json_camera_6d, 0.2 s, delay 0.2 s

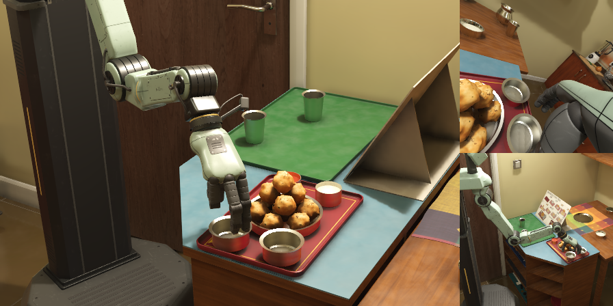R -1 113 1533, 3 89 45, 33 41 -85, 105, tips 19 -6 149, 31 118 150, 8 118 150, -13 48 79. Camera 861, -3 -90 -44
{"arm": {"position": [-0.001, 0.113, 1.533], "rotation": [0.943, -0.173, 0.284, 0.331, 0.411, -0.849], "gripper": 0.105, "thumb": [0.019, -0.006, 0.149], "index": [0.031, 0.118, 0.150], "middle": [0.008, 0.118, 0.150], "ring": [-0.013, 0.048, 0.079]}}

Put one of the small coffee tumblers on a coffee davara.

{"arm": {"position": [0.003, 0.059, 1.543], "rotation": [0.935, -0.184, 0.305, 0.354, 0.403, -0.844], "gripper": 0.079, "thumb": [0.019, 0.006, 0.149], "index": [0.031, 0.107, 0.150], "middle": [0.008, 0.106, 0.150], "ring": [-0.013, 0.049, 0.079]}}
